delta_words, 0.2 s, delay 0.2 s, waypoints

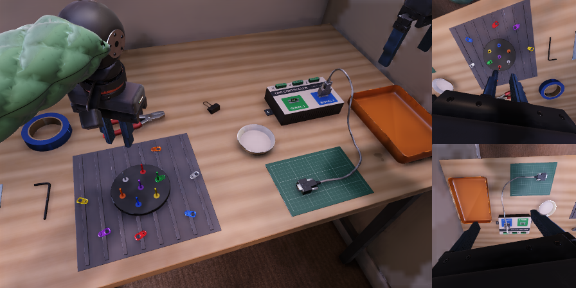R 397 335 542, 0 100 0, -87 0 -49, 110. L -157 443 383, 0 100 0, -98 0 19, 25. Camera 622, 4 76 65, 100 -5 0

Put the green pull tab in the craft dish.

R right 0 tipaway 0 L right 11 down 13 away 2 cw 9
